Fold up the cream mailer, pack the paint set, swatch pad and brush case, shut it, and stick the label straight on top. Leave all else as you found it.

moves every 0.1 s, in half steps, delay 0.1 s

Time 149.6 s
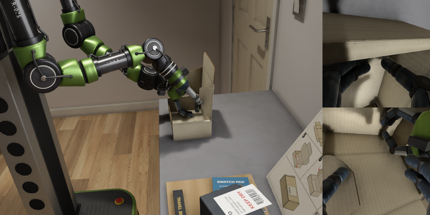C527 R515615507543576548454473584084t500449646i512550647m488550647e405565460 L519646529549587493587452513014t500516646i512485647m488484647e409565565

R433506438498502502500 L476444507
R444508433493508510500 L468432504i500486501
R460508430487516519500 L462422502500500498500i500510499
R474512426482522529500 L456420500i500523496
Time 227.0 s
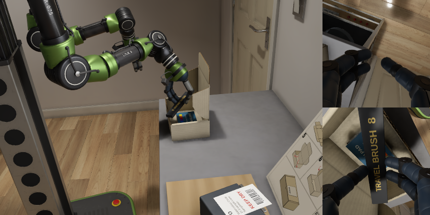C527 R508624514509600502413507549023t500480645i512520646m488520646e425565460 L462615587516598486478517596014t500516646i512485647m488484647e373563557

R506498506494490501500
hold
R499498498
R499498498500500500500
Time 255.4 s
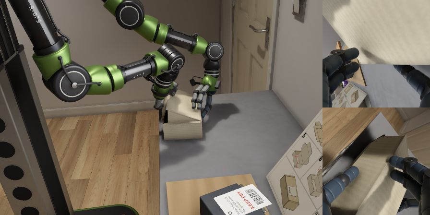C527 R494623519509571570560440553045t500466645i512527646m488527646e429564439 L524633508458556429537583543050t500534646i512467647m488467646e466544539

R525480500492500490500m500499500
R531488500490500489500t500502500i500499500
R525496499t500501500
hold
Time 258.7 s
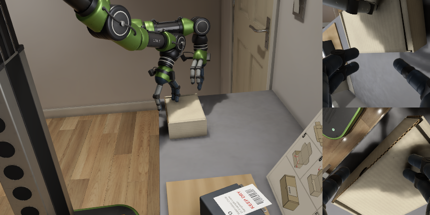C527 R494631524501600492563505577082t500451645i512553646m488548647e456538481 L526620540480571432528571565050t500534645i512467647m488467646e449555548

R502496501502500499500t500511500i500488501m500489500 L491494525502500499500
R509490505505500495500t500513500i500486501m500488500 L481490555502498499500
R516484510508502492500t500512500i500487500m500488500 L471486583504496499500
R523478514508504492500t500512500i500488500m500488500 L466482594506496500500
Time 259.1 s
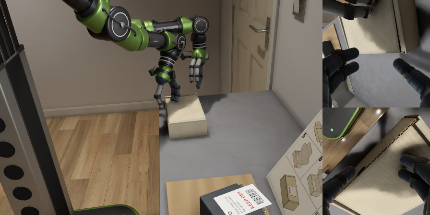C527 R495630525502600494564503577060t500462645i512541647m488538647e456539480 L525620545481571433527570566050t500534645i512467647m488467646e448555549

R545470516510510484500t500512500i500488500m500488500 L458482594513490497500
R575462520513516476500t500505500i500488500m500489500 L450484586520486495500
R594460511512524470500t500505500i500495500m500495500 L442486569527480493500
R602462498513528468500i500495500m500497500 L441488550531476492500
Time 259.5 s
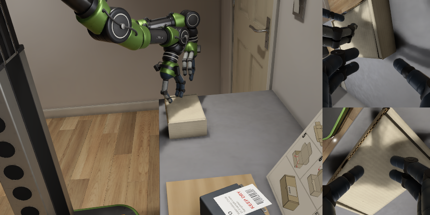C527 R503626528511599499568493573036t500473645i512527647m488525647e456540479 L518617561486576437525564572050t500534645i512467647m488467646e442557552

R598468481509532467500t500506499i500496499m500496499 L441490534533474492500
R595472470507534467500t500501500i500499500m500499500 L444492522535474493500
R590478458506536469500i500498500 L446492515536474491500
R585480453504538468500 L447492511536472491500
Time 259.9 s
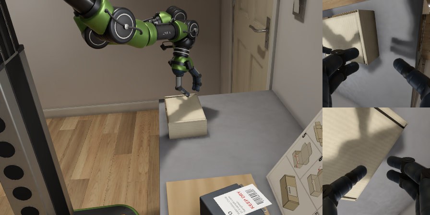C527 R520621526529596500577477560029t500477645i512524646m488523646e460540476 L510616567498587451516549586050t500534645i512467647m488467646e429562548

R581482445504540470500 L448494509536472491500
R576482440502540469500 L448494507536472491500
R570486432501540471500 L448494507536474491500
R565486428501540473500 L448494507533474492500
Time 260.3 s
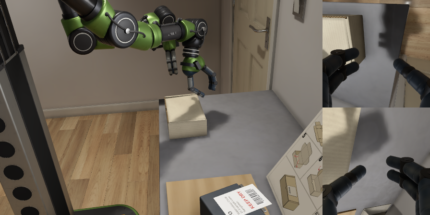C527 R534618517544590494583463541030t500476645i512523646m488523647e461541471 L502616569509595470504530595050t500534645i512467647m488467646e416565542

R560488425501540473500 L461496506524480494500
R556488422501540473500 L477498502516488496500
R551490418499540475500
R548490415499542475500
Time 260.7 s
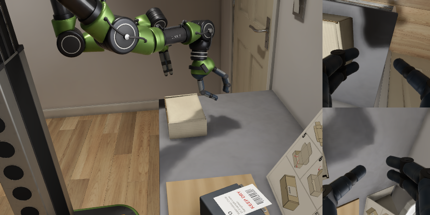C527 R544616505554583483584450522030t500476645i512523646m488523647e462544466 L496615571515598484494517598050t500534645i512467647m488467646e406565539

R544490413498542477500 L499498498
R538492411498542477500
R533494409498542477500
R529494408498542477500
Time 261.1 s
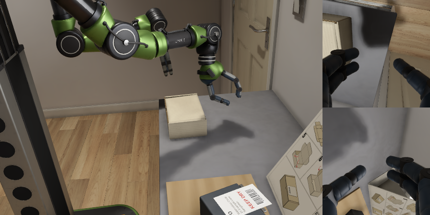C527 R551615491558575469580440503030t500476645i512523646m488523647e462546461 L496615571515598485494516598050t500534645i512467647m488467646e406565539

R523496407497544479500
R519498406497544479500
R515498405497544479500
R511500406497544481500
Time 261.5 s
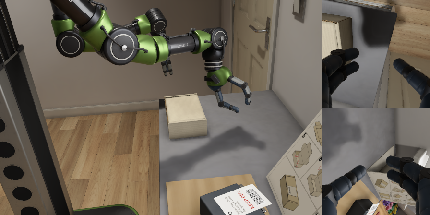C527 R556614476558568454570430486030t500476645i512523646m488523647e462548456 L496615571515598485494516598050t500534645i512467647m488467646e406565539

R505500406497544481500
R500502407497544481500
R496502408497544481500
R494504407496544482500
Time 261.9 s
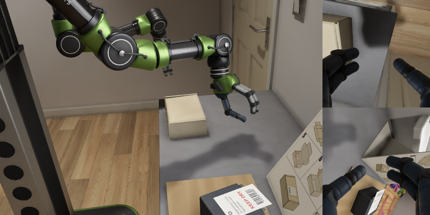C527 R557614460551561439557423471030t500476645i512523646m488523647e462550452 L496615571515598485494516598050t500534645i512467647m488467646e406565539

R490506408496544482500
R487508410496544482500
R482510414496544482500
R479510416496544484500
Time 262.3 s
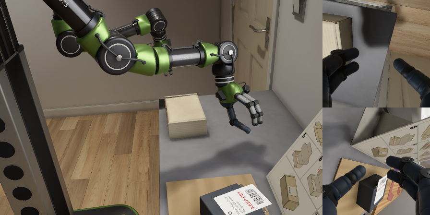C527 R555615445540555427541418460030t500476645i512523646m488523647e461551448 L496615571515598485494516598050t500534645i512467647m488467646e406565539

R474512419496546484500
R470514419496546484500
R469516423496546484500
R465518429497546487500
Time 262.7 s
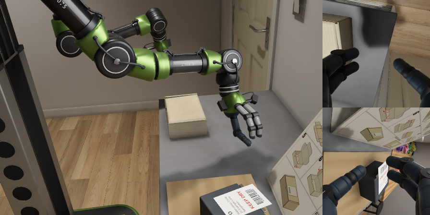C527 R551617432525551417522414454030t500476645i512523646m488523647e461552444 L496615571515598485494516598050t500534645i512467647m488467646e406565539

R464518434497546487500
R463520438499546489500
R471530440498534491500
R482542443499520496500
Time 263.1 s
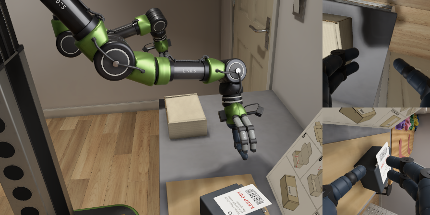C527 R545621421506548413504412452030t500476645i512523646m488523647e462552441 L496615571515598485494516598050t500534645i512467647m488467646e406565539

R492554446
R496558447
R498544460
R498526477
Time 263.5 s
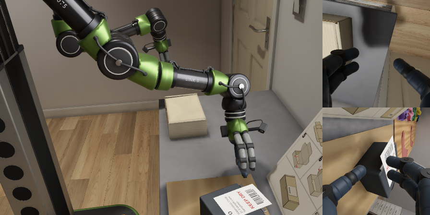C527 R544629412501548412500412452030t500476645i512523646m488523647e465550439 L496615571515598485494516598050t500534645i512467647m488467646e406565539

hold
hold
hold
hold
hold
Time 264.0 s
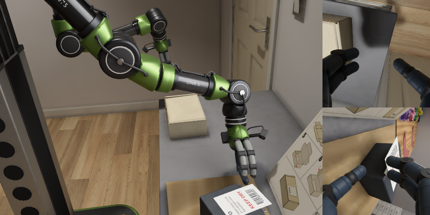C527 R543631410502548412500412452030t500476645i512523646m488523647e467550438 L496615571515598485494516598050t500534645i512467647m488467646e406565539

R499498481
R500498463
R499498448500498500500
R498500446
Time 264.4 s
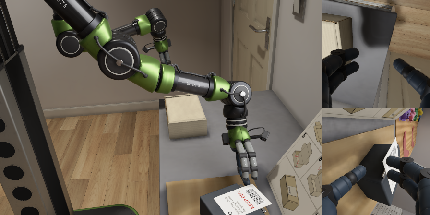C527 R544631407502548412500412452030t500476645i512523646m488523647e466550437 L496615571515598485494516598050t500534645i512467647m488467646e406565539

R497500449
R499500458
R499498473
hold
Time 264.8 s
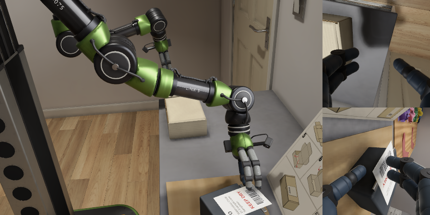C527 R544632399502548412501412452030t500476645i512523646m488523647e465551433 L496615571515598485494516598050t500534645i512467647m488467646e406565539

hold
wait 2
R498498499
Rt500504500i500496500m500496500
Rt500505500m500495500
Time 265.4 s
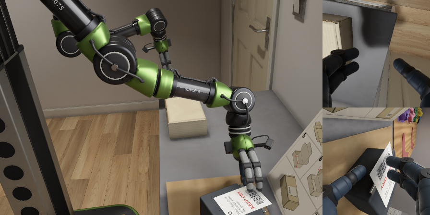C527 R544632398503548412501412452030t500476645i512523646m488523647e465551433 L496615571515598485494516598050t500534645i512467647m488467646e406565539

Ri500496500m500495500
Rt500505500i500496500m500495500
Rt500505500i500496500m500495500
Rt500505500i500496500m500495500
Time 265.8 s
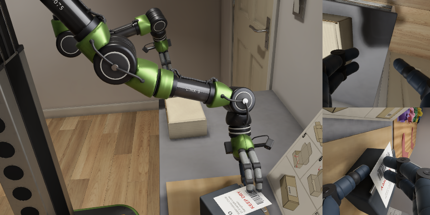C527 R544632398503548412501412452018t500482645i512517646m488517647e465551433 L496615571515598485494516598050t500534645i512467647m488467646e406565539

Rt500505500i500496500m500495500
Rt500505500i500496500m500495500
Rt500505500i500495500m500495500
Rt500505500i500495500m500500499
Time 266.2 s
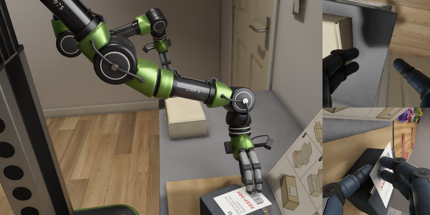C527 R544632398503548412501412452007t500489645i512513646m488512647e465551433 L496615571515598485494516598050t500534645i512467647m488467646e406565539

Rt500505500i500495500m500500499
Rt500501499i500499499m500497499
Rt500502498i500497498m500494499
Rt500503498i500496498m500493498
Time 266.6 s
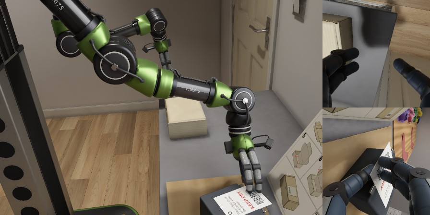C527 R544631398503548412501412452002t500493645i512511647m488512647e465551433 L496615571515598485494516598050t500534645i512467647m488467646e406565539

Rt500504498
hold
Rt500504498i500495498m500493498
Rt500505498m500492497
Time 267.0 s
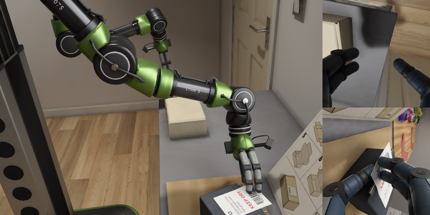C527 R544631398503548412501412452000t500493644i512510646m488511647e465551433 L496615571515598485494516598050t500534645i512467647m488467646e406565539

Ri500494498
Rm500491497
hold
hold
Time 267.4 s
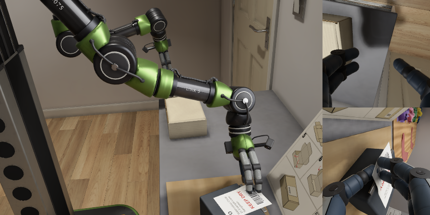C527 R544631398503548412501412452000t500494644i512510646m488511647e465551433 L496615571515598485494516598050t500534645i512467647m488467646e406565539

R498498499
R496488499
R494474498
R490462497t500505498
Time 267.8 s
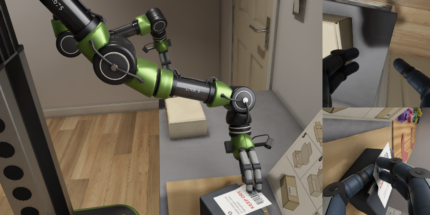C527 R544631398503548412501412452000t500494644i512508646m488510647e465551433 L496615571515598485494516598050t500534645i512467647m488467646e406565539

R486454496
R483448495
R477446494m500495498
R477442492
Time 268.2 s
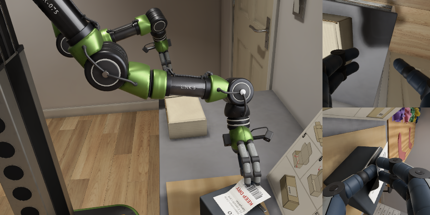C527 R542624397503548412501412452000t500494644i512508646m488508646e459554432 L496615571515598485494516598050t500534645i512467647m488467646e406565539

R477440492
R478438490
R478434490
R476434489
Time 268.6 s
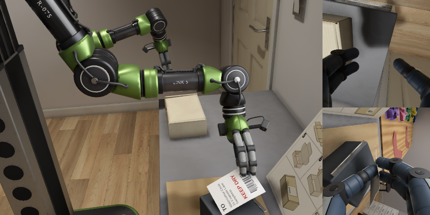C527 R539614396503548413501413452000t500494644i512508646m488508646e453557431 L496615571515598485494516598050t500534645i512467647m488467646e406565539

R478434490
R481454493
R489472495
hold
